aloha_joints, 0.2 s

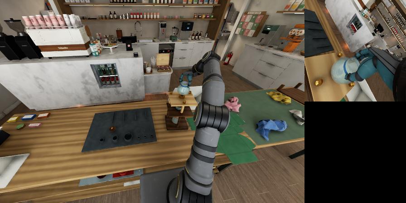R joints 25 31 -2 51 30 75 -52, 568 -156 1212, 0 0 -100, 92 38 0, 45, tips 12 9 104, 21 66 105, 5 67 105. Torso joints 591. Base. Head -9 41. Camera 23 146 1571, 74 -11 -66, -15 -99 0
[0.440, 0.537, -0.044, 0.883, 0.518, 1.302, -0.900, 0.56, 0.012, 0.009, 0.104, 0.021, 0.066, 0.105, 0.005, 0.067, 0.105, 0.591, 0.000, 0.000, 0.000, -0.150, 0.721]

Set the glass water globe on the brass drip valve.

[0.436, 0.538, -0.043, 0.899, 0.516, 1.292, -0.901, 0.38, 0.014, 0.030, 0.101, 0.019, 0.055, 0.103, 0.005, 0.057, 0.103, 0.591, 0.000, 0.000, 0.000, -0.148, 0.721]
